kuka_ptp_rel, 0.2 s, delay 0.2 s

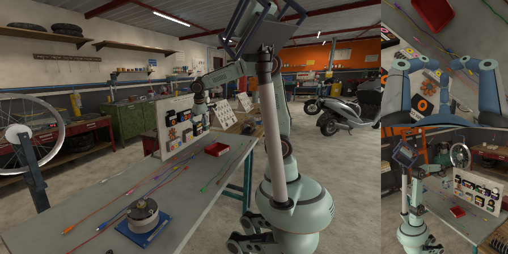R joints -20 -7 104 -23 69 -76, 390 55 1044, 16 -26 -95, -22 93 -29, 21, tips 0 -19 133, 16 9 132, -16 9 132. Torso joints 142. Base. Camera -240 876 1333, 63 -72 -28, -76 -65 -5

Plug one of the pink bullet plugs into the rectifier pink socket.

PTP_REL {A1 2.42, A2 2.19, A3 2.12, A4 -2.42, A5 -4.21, A6 -3.12}
GRIP(21.4)
